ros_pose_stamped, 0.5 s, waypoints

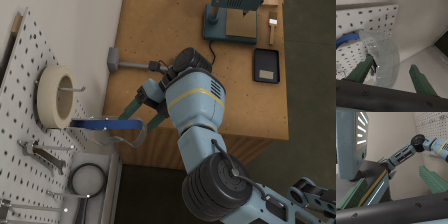R 353 -84 1372, -45 89 -7, 89 44 -15, 110. L 581 388 1094, 3 83 -55, -46 -48 -75, 78. Camera 337 524 1872, 26 -27 -93, -64 -77 4
right_pose: {position: {x: 0.3531, y: -0.0845, z: 1.3725}, orientation: {x: -0.429, y: -0.592, z: -0.313, w: 0.606}}
right_gripper: {position: 0.1100}
left_pose: {position: {x: 0.5813, y: 0.3881, z: 1.0942}, orientation: {x: -0.854, y: 0.217, z: 0.099, w: 0.462}}
left_gripper: {position: 0.0780}

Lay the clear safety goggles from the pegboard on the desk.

right_pose: {position: {x: 0.3525, y: -0.0844, z: 1.3731}, orientation: {x: -0.429, y: -0.592, z: -0.313, w: 0.606}}
left_pose: {position: {x: 0.5794, y: 0.4095, z: 1.0839}, orientation: {x: -0.854, y: 0.216, z: 0.101, w: 0.463}}
left_gripper: {position: 0.0680}
